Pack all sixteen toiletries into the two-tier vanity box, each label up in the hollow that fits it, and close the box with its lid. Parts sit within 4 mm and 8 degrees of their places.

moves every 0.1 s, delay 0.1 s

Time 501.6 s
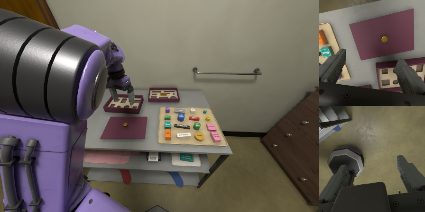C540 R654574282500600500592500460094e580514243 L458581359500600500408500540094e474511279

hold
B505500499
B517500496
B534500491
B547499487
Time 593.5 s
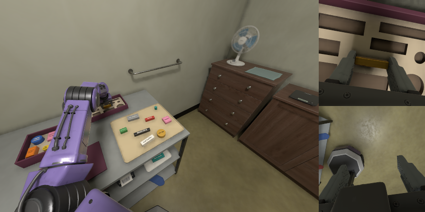C541 R654574282500600500592500460094e580514243 L397638417479593531582500557060e435554327

L500451489501490500500
L498463481501483500500
L496476473500478500500
L493484469500475500500
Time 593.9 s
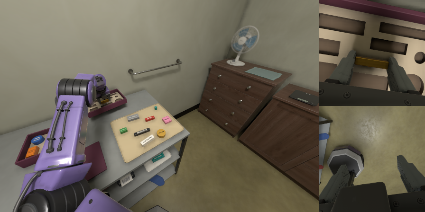C540 R654574282500600500592500460094e580514243 L397624415476593529577500564060e437545324

L491489467500475500500
L490491467500475501500
L488493468499475501500
L488494471499474500500e516496498
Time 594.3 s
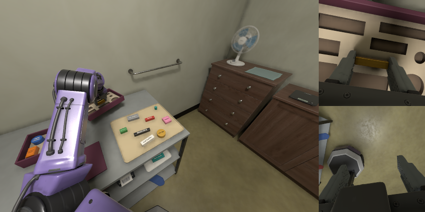C540 R654574282500600500592500460094e580514243 L394620405469593522556499583060e443538321

L486496473500474500500
L485497474500474500500
L484497476500475501500
L483497477500475500500
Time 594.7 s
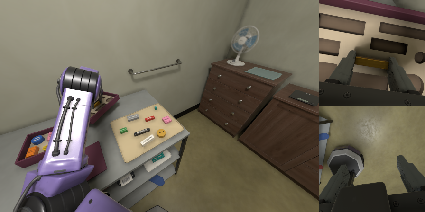C540 R654574282500600500592500460094e580514243 L390618396465593511530500595060e447537320

L484497478500475500500
L483498478500475500500
L484497478500475501500
L483497478500475501500
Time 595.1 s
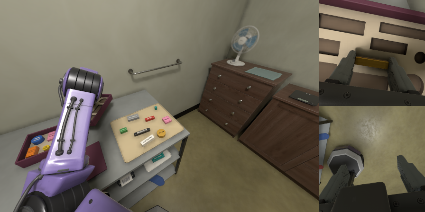C540 R654574282500600500592500460094e580514243 L383618387463593499498500600060e447539321

L484497478500475500500
L484498478500475500500
L484498478500475500500
L484497479500475500500
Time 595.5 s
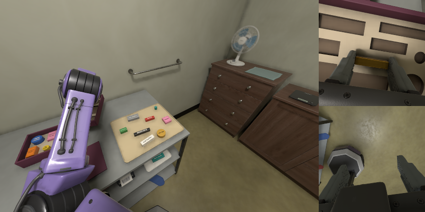C540 R654574282500600500592500460094e580514243 L378618380465593489469500595060e444540322

L484497479500475500500e491508504
L485497478500476500500e490507504
L485498478500476501500
L485498479499475501500
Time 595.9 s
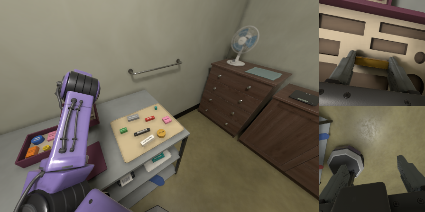C540 R654574282500600500592500460094e580514243 L373617375469593480446500584060e442542323

L485497479499475500500
L485497479500475500500
L485497479500475500500
L485497479500475500500
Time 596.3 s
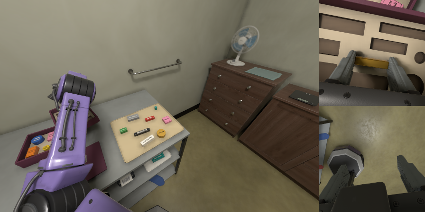C540 R654574282500600500592500460094e580514243 L368617368476593472425500566060e437544323

L485497479500475500500
L486498480500475500500
L486498480500475501500
L486498480500475500500
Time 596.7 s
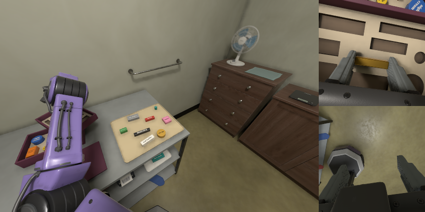C540 R654574282500600500592500460094e580514243 L363617361485593466409500541060e430545322

L485498480500476500500
L486498480500476500500
L486498480499475500500
L486499481499475500500
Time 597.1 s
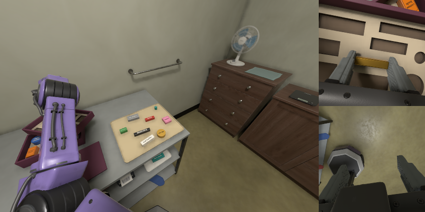C540 R654574282500600500592500460094e580514243 L359617355495593463401500514060e423547320

L486500481499475500500
L486501481500475500500
L486501481500475500500e481508492
L486503482500476500500e481509492
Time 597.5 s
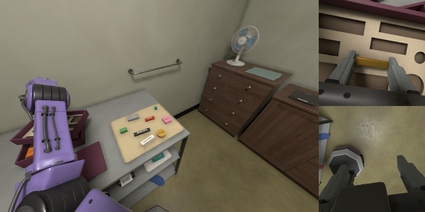C540 R654574282500600500592500460094e580514243 L354617349506593463401500485060e415549318

L487505484500477501500
L489507486500479501500
L491509489500484500500
L494510492500490500500
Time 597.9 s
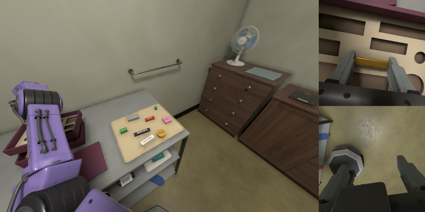C540 R654574282500600500592500460094e580514243 L350619343515593466409500459060e409551315

L497508495
hold
hold
hold
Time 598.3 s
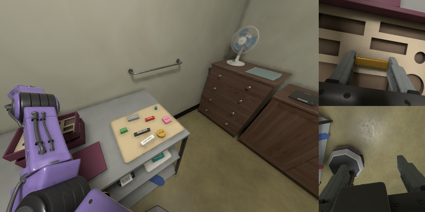C540 R654574282500600500592500460094e581514243 L348623341518593468413500451060e407553314

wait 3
L501498500500499500500
hold
L501497499
hold
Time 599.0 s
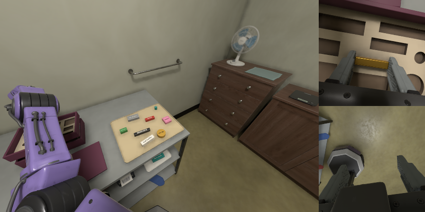C540 R654574282500600500592500460094e580514243 L348623341518593468413500451060e407553314

hold
hold
L501504500
L501509500499501500500
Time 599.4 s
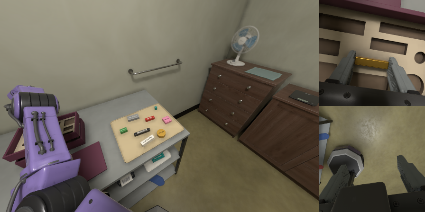C540 R654574282500600500592500460094e580514243 L348622341518593468413500450060e407553314

L500513499
L500512500
hold
hold
